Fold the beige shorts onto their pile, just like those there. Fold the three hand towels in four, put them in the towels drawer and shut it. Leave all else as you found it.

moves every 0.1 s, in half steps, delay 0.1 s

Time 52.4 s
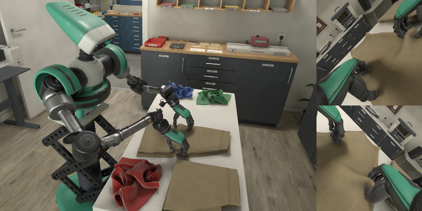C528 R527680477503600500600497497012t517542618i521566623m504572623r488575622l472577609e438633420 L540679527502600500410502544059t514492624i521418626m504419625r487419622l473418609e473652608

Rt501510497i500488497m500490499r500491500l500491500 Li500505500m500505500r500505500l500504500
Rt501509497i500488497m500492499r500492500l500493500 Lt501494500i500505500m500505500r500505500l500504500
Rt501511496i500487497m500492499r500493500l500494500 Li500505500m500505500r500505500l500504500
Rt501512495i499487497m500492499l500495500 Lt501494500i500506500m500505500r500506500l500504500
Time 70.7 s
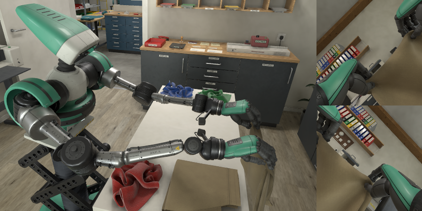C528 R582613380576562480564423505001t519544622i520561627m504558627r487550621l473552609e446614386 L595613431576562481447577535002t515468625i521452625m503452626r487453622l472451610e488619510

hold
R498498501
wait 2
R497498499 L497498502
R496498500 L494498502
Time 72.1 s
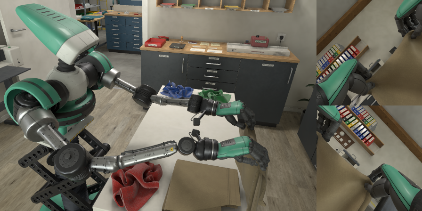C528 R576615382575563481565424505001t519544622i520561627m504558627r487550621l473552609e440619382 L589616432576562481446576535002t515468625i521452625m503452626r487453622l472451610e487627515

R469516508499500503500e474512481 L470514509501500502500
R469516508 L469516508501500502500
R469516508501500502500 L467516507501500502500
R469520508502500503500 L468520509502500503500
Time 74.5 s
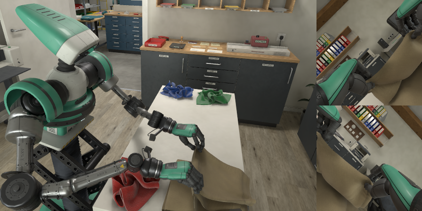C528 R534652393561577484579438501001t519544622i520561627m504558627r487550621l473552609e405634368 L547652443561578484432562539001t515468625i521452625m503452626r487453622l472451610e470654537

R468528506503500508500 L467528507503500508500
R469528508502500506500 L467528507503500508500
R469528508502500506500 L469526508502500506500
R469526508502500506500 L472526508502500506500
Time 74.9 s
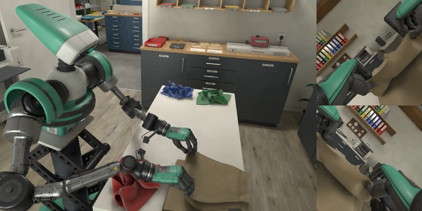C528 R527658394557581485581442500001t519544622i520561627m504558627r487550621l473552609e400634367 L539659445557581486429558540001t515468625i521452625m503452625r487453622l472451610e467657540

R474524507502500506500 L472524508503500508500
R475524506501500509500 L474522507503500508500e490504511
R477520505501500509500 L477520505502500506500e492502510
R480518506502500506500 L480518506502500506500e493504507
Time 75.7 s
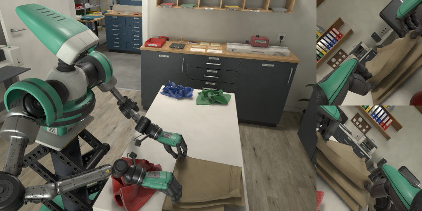C528 R518668397550586487586449499001t519543622i520561627m504557627r487550621l473552609e395633366 L530667447550586488424550541001t515468625i521452625m503452625r487453622l472451610e463660543

R494504502 L494504502501500502500
R496502500
hold
R498500501 L498500501
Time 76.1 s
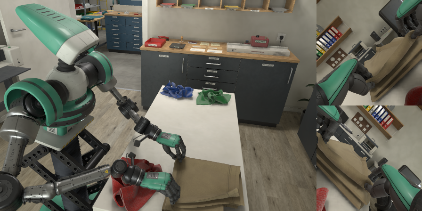C528 R517668397549586488587451499001t519543622i520561627m504557627r487550621l473551609e395633366 L530668447549586488423549541001t515468625i521452625m503452625r487453622l472451610e463660543

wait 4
R500500500t500521490i500480492m500491495r500502501l499503501 Lt504468487i498515493m502506496r500497500l499498500
Rt498503498i501494497m500503498r499512502l497511502 Lt502486495i500496501m501492500r499487501l498490501
Rt496481502i501511499m500514499r500523501l499522501 Lt500507500i500478501m500477501r499477502l499477501
R498498501t496473502i501516499m500518499r500524499l500521500 Lt499517500i499475500m500475500r499472501l500476500
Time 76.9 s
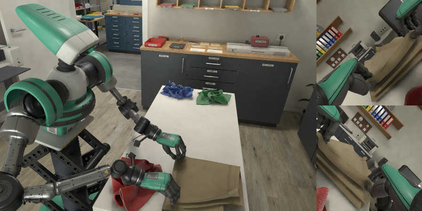C528 R517669397549586488587451499004t519542622i521562626m504560626r487557623l471558611e395633366 L529669447549586488423549541004t516465624i522447626m504447625r487445623l470444610e462660543

Rt497473501i500517499 Lt499522500i499478498m501481499r501482499
Rt499487500i500508499m500508500l502508499 Lt500512500m501490499r501492498l501491499
Rt500497500i500502500l501505499 Lt500503500i500496500m500496500r501498498l502495499
Rm500501500
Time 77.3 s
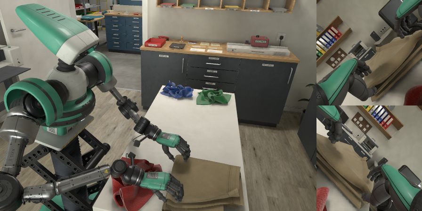C528 R516668397549586488587451499047t515515624i521578625m504577625r487577621l472577610e395633366 L529669447549586488423549541047t515485624i521423625m504423625r487423622l471422610e462660543

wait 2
L498500501
hold
R497500499 L498498501
L498498501
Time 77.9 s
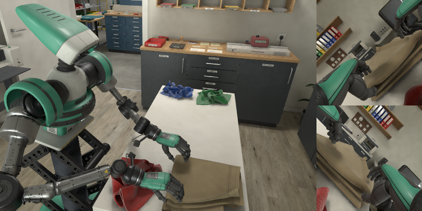C528 R516669397549586488587451499046t515516624i521578625m504578625r487578621l472580609e394633366 L529668448549586488423549541047t515484624i521423626m504423625r487422621l473420609e462660543

R497498502
L496500500
hold
R497498499
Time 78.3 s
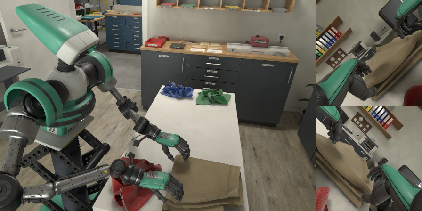C528 R516668397549586488587451499046t515516624i521578625m504578625r487578621l472580609e394633366 L529668448549586488423549541047t515484624i521423626m504423625r487422621l473420609e462660543

L498498501
hold
R498500501 L498498501
hold
hold
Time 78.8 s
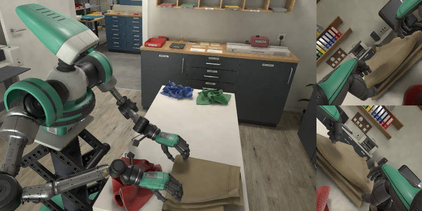C528 R515668397549586488587451499046t515516624i521578625m504578625r487578621l472580609e394633366 L528668448549586488423549541047t515484624i521423626m504423625r487422621l473420609e462660543

hold
hold
L500500500
R500500500
L500500500
hold
L500500500
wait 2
R497496502 L496496500
R492494503499500503500 L492494503
R485488503 L484488505499500503500
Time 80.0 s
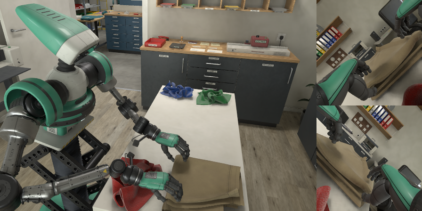C528 R515668397549586488587451499046t515516624i521578625m504578625r487578621l472580609e394632366 L528668448549586488423549541047t515484624i521423626m504423625r487422621l473420609e462660543

R479482504 L478482507
R473476506501500502500 L475476509501500502500
R470472505502500503500 L473472510502500503500
R472470504 L473470510
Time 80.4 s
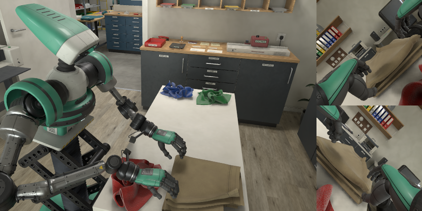C528 R510664398547587488588452499046t515516624i521578625m504578625r487578621l472580609e390628363 L523664449547587488422548541047t515484624i521423626m504423625r487422621l473420609e461660544

R473470503500500504500 L474470512500500504500
R473470498502498511500 L477468512504500509500
R475466495504498517500 L480466513505502516500e516490492
R476464489504498521500 L484464515506502520500
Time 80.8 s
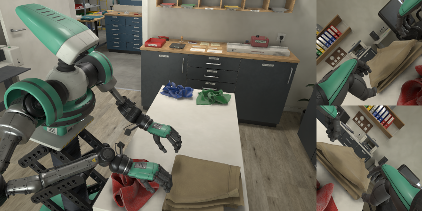C528 R504658398542590489590457499046t515516624i521578625m504578625r487578621l472580609e387620361 L518657452542590489420543542047t515484624i521423626m504423625r487422621l473420609e462660543

R478464484504498521500 L487466520507502522500
R476464477505498523500 L486464523507502522500
R473462472505498523500 L487462525506504520500
R473460465505498523500 L490460528506504520500
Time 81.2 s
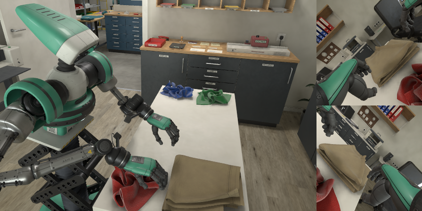C528 R498650394527596493596472499046t515516624i521578625m504578625r487578621l472580609e385612359 L514650456528596493415528545047t515484624i521423626m504423625r487422621l473420609e466657540

R472460461505498523500 L493462533507502522500
R474460455507498522500 L494460535507502522500
R474460455506498520500 L494460535507502522500
R476462456505498518500 L496462534507502519500
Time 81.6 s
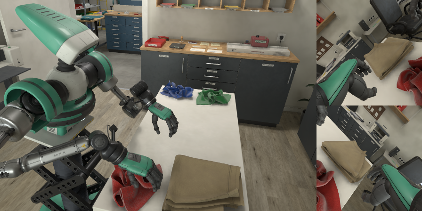C528 R492642386512599497599488500046t515516624i521578625m504578625r487578621l472580609e382605358 L512642464512599496413512548047t515484624i521423626m504423625r487422621l473420609e471654537

R478466459504498517500 L498466530505502516500
R486476471503498512500 L500476522503502512500
R491486482501498509500 L501486513503500508500
R497492492500500504500 L502494506
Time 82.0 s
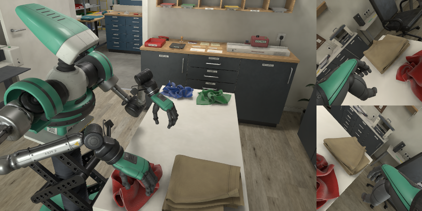C528 R488636378501600500600499501046t515516624i521578625m504578625r487578621l472580609e382604358 L511636469501600499413501549047t515484624i521423626m504423625r487422621l473420609e474651535

hold
R500500500
hold
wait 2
R505500504t500505500i500495500m500495500r500495500l500496500
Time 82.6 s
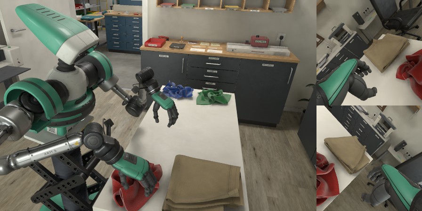C528 R487635378500600500600500501046t515516624i521578625m504578625r487578621l472580609e382604358 L511635470500600500413500549047t515484624i521423626m504423625r487422621l473420609e474651535

R512500507499500498500
R522500512500500496500t500505500i500495500m500495500r500495500l500496500
R534500519498502494500t500504500i500495500m500495500r500495500l500496500e531516499
R547500525499502491500t500504500i500495500m500495500r500495500l500495500e544524502
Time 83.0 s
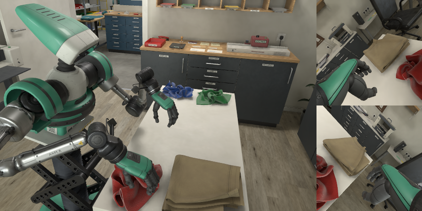C528 R492635380503600499600497501034t515522624i521571626m504571625r487571621l472574609e387607358 L511635470500600500413500549047t515484624i521423626m504423625r487422621l473420609e474651535

R556500531497502488500t500504500i500495500m500495500r500495500l500495500
R564504537497504485500t500504500i500495500m500495500r500495500l500495500
R574504541497504485500t500504500i500495500m500495500r500495500l500495500 L498500501
R576506541497504485500t500504500i500494500m500495500r500495500l501495500
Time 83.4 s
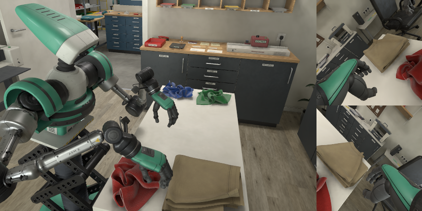C528 R506636388512599498599488499023t515527624i521565626m504565625r487565621l472568609e400615360 L511635470500600500413500549047t515484624i521423626m504423625r487422621l473420609e474651535

R576508541496504483500t500505500i500494500m500495500r500495500l501494500
R574510541495504482500t500505500i500494500m500495500r500495500l500494500
R571510537495504482500t500505500i500494500m500495500r500495500l500495500
R570510536498504482500t500505500i500494500m500495500r500495500l500494500
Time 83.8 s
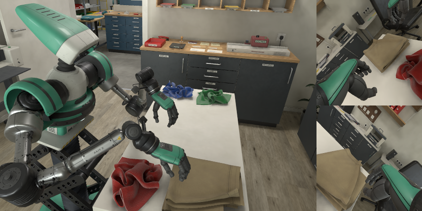C528 R523638396524597494597476496010t515532624i521557626m504558626r487558621l472561609e414622366 L511635470500600500413500549047t515484624i521423626m504423625r487422621l473420609e474651535

R568512535498504482500t500505500i500494500m500495500r500495500l500494500
R567514533496504483500t500505500i500495500m500495500r500495500l500494500
R565516532496504483500t500505500m500495500r500496500
R563514528495504482500t500505500
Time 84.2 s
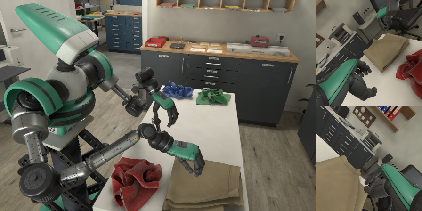C528 R538641403534594492593465494000t515538625i521551626m504552626r487552622l472554610e424627373 L511635470500600500413500549047t515484624i521423626m504423625r487422621l473420609e474651535

R561516528495504482500t500503499i500498499m500499499
R559518526498502482500t500509497i500494498m500497499
R558520524498502482500t502519492i499489495m500495497e532514534
R559520522497504485500t501512496i499493497m500497499
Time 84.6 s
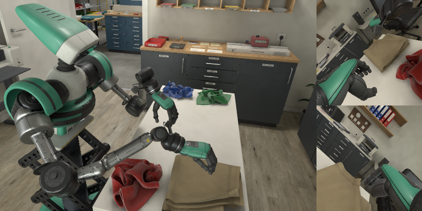C528 R552644409546588489588454493000t515542624i522550626m504549625r487551622l472553609e432631381 L511635470500600500413500549047t515484624i521423626m504423625r487422621l473420609e474651535

R559520522499504487500t501502499i499498499m500501500
R559528522499502487500t501501499m500501500
R562532519499502487500i500497499
R561538518498504489500t500502499m500499500
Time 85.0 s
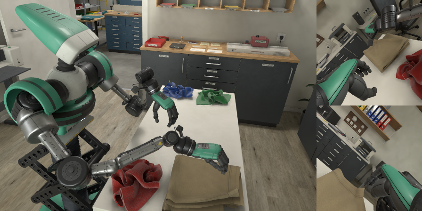C528 R565650413553584487584446492000t515541623i521551626m504550625r487551622l472553609e440634391 L511635470500600500413500549047t515484624i521423626m504423625r487422621l473420609e474651535

R559538517498504489500
R552540514500502488500
R544540512500502488500
R530540507500504488500
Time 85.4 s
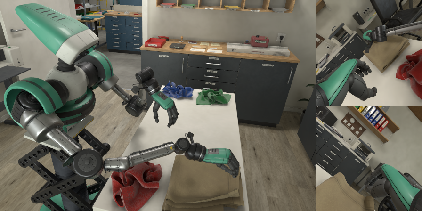C528 R577658417559579485579440491000t515541623i522551626m504549625r487551622l472553609e447635403 L511635470500600500413500549047t515484624i521423626m504423625r487422621l473420609e474651535

R521538503499504491500
R511536498500502496500t501503500i499497499
R504532495501500497500
R500528493
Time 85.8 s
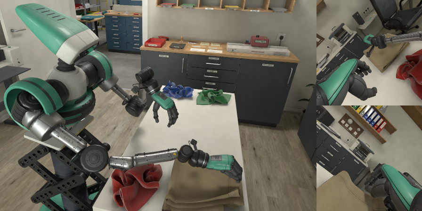C528 R580666417562577484576436490000t515541624i521551626m504549625r487551622l472553609e448637410 L511635470500600500413500549047t515484624i521423626m504423625r487422621l473420609e474651535

R499522491
R499516491
R499514491t501503499
R498508494t501508497i499491497m500498499r500496500l500496500
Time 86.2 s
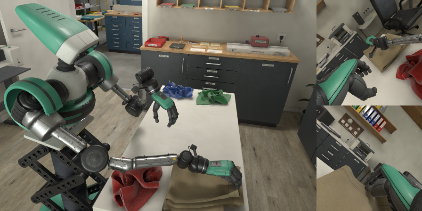C528 R580670415562577484576436489000t515541624i521551626m504549625r487551622l472553609e448638411 L511635470500600500413500549047t515484624i521423626m504423625r487422621l473420609e474651535

R498504497t503520491i499485494m501495497
Rt504530485i498479491m501492496
R499500498
hold
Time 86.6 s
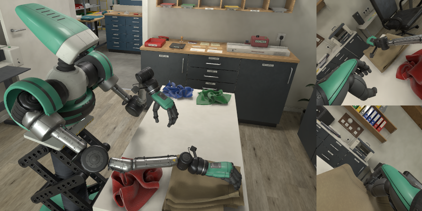C528 R580670415562577484576436489000t513546622i522548625m504549625r487547622l472549609e448638411 L511635470500600500413500549047t515484624i521423626m504423625r487422621l473420609e474651535

hold
R498500494i497482491m501491495
R497500485
R493500474e494498475
R490500466
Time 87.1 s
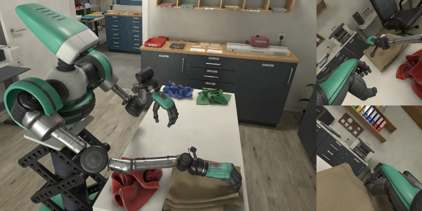C528 R579670413562577484576436489000t514546622i522548625m505549625r487547622l472549609e447638408 L511635470500600500413500549047t515484624i521423626m504423625r487422621l473420609e474651535

R491500463
R492500465
R491500463
R489500464
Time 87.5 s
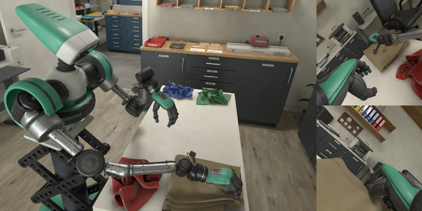C528 R577671405562577484576436489000t514546622i522548625m505549625r487547622l472549609e445638403 L511635470500600500413500549047t515484624i521423626m504423625r487422621l473420609e474651535

R491500463
R492500465
R493500471
R494500480
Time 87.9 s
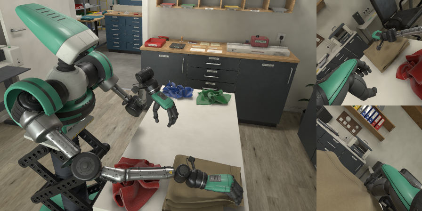C528 R575671397562577484576436489000t514546622i522548625m505549625r487547622l472549609e443638399 L511635470500600500413500549047t515484624i521423626m504423625r487422621l473420609e474651535

hold
hold
R498498501
hold
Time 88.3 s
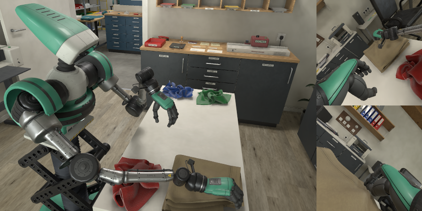C528 R575671396562577484576436489000t514546622i522548625m505549625r487547622l472549609e443638399 L511635470500600500413500549047t515484624i521423626m504423625r487422621l473420609e474651535

hold
hold
R499496498i497482491
R500494496t504515492i498493496m499497497r500505501l499505501
R497488492t502494500i499507500m499510500r499515501l499512501
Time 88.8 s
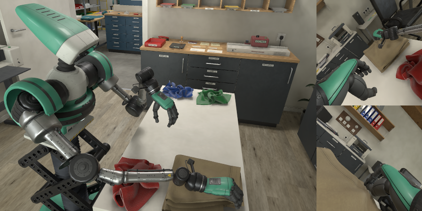C528 R575670395562577484576436489000t514546622i521550625m505550625r487548622l472550610e442638398 L511635470500600500413500549047t515484624i521423626m504423625r487422621l473420609e474651535

R495482489t501479502i501517500m499515500r500518501l500518500
R490476485t501478503i500515501r501512499
R486472485i500513500m500511500r501508499l500510499
R480470484r500506499l501506499
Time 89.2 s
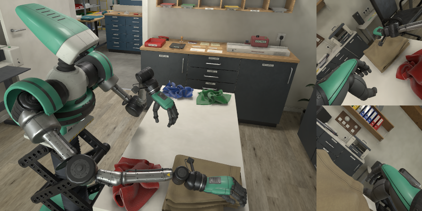C528 R573666392562577484576436489025t515526624i522566626m504565625r488566622l472568610e440636393 L511635470500600500413500549047t515484624i521423626m504423625r487422621l473420609e474651535

R479468485m500504500
R480468487502500506500r500502500
R478468488503502512500
R472466490505502516500
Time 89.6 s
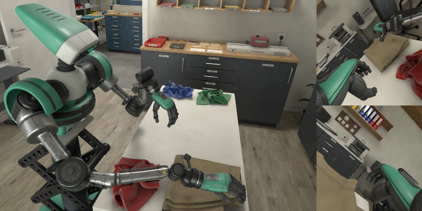C528 R568659389559579485579439488030t515524625i521569625m504569625r487570621l473572609e437632386 L511635470500600500413500549047t515484624i521423626m504423625r487422621l473420609e474651535

R467468493506502517500e485462458
R461468494505502518500e481464460
R455470496504502517500e477470465
R451470498505502516500 L500498500
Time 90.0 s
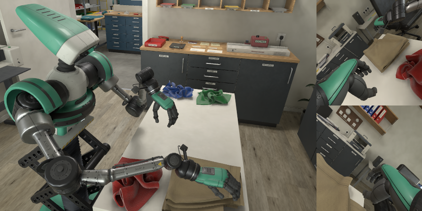C528 R559653388548586487585450485030t515524625i521569625m504569625r487570621l473572609e432625377 L511635470500600500413500549047t515484624i521423626m504423625r487422621l473420609e474651535

R447468499506502517500
R441468500506502517500
R437470502506502517500
R432470506505502516500
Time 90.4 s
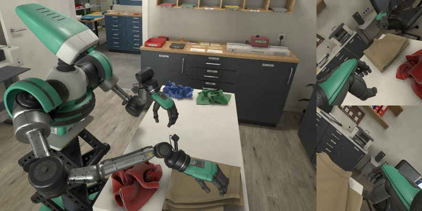C528 R547647388537592490590461481030t515524625i521569625m504569625r487570621l473572609e425621371 L511635470500600500413500549047t515484624i521423626m504423625r487422621l473420609e474651535

R428470506504502517500
R423470506505502518500
R420470509506502517500e458472472
R415472512506502517500e455470474
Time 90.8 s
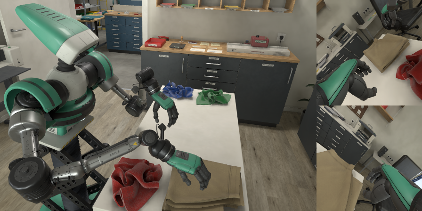C528 R530641390526596493594473479030t515524625i521569625m504569625r487570621l473572609e417616365 L511635470500600500413500549047t515484624i521423626m504423625r487422621l473420609e474651535

R410472512506502517500
R410472515505502516500
R413476516505502516500
R425480513504502514500
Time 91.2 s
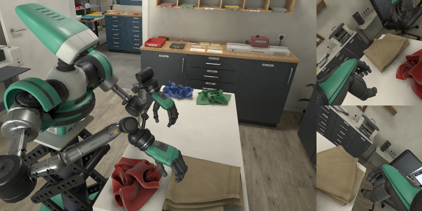C528 R510635393515599496596485477030t515524625i521569625m504569625r487570621l473572609e406611360 L511635470500600500413500549047t515484624i521423626m504423625r487422621l473420609e474651535

R440482510503502512500
R459488507503502508500
R477492505
R489496502501500502500
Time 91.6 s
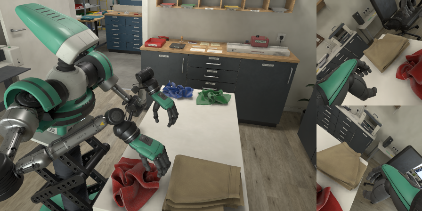C528 R500633395509600498597491476030t515524625i521569625m504569625r487570621l473572609e401608359 L511635470500600500413500549047t515484624i521423626m504423625r487422621l473420609e474651535

hold
R500498500
hold
hold
B494505499
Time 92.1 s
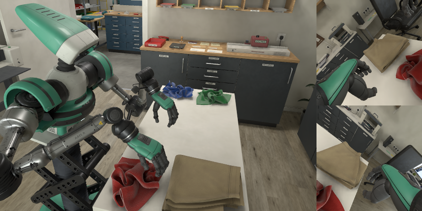C528 R499633395509600498597491476030t515524625i521569625m504569625r487570621l473572609e400608359 L511635470500600500413500549047t515484624i521423626m504423625r487422621l473420609e474651535

B485514496
B475523494
B469529493
B466531493
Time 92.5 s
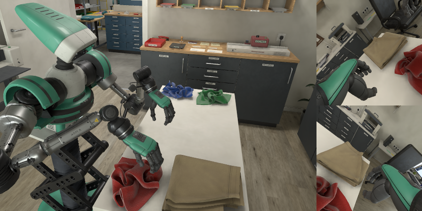C528 R492633404509600498596491474030t515524625i521569625m504569625r487570621l473572609e392608370 L504635479500600500413500550047t515484624i521423626m504423625r487422621l473420609e468651544

B468529493
B475523494
B485515496
hold
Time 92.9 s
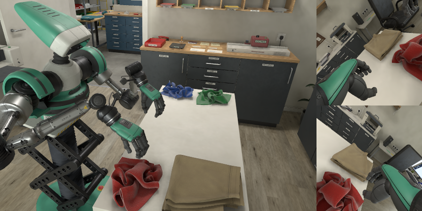C528 R482632417509600497596491472030t515524625i521569625m504569625r487570621l473572609e383608383 L496635491501600500414501552047t515484624i521423626m504423625r487422621l473420609e462651556

hold
hold
hold
hold
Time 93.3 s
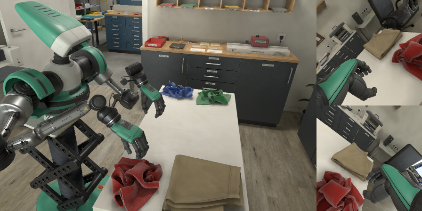C528 R483633415509600498596491472030t515524625i521569625m504569625r487570621l473572609e383608383 L497635489500600500414500552047t515484624i521423626m504423625r487422621l473420609e462651556

hold
hold
hold
hold
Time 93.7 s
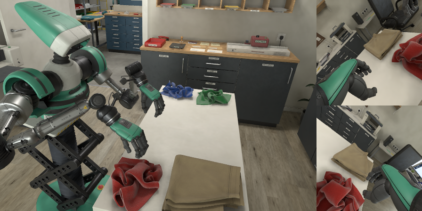C528 R483633416509600498596491472030t515524625i521569625m504569625r487570621l473572609e383608383 L497635490500600500414500552047t515484624i521423626m504423625r487422621l473420609e462651556

hold
R497498499 L501500497500504500500t500495500i500504500m500504500r500504500l500504500
R494500499 L503500491500508500500t500494500i500506500m500505500r500505500l500505500
R493500497501502502500 L508502478500514500500i500506500m500505500r500505500l500505500
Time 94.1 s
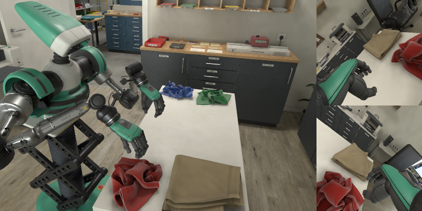C528 R482633416509600497596491472030t515524625i521569625m504569625r487570621l473572609e382608383 L497635489500600500416500554039t515480624i521426626m504426625r487425621l473424609e462650556

R490500495 L511504469501522497500t500496500i500505500m500505500r500505500l500504500
R485500495499502503500 L514508463501530497500t500497500m500501500l500503500
R482500497500502504500 L514510455499534498500t501488497i500506498m500503499e513486501
R482500497 L514514455499536498500t500499500i500501500m500501500e518482510
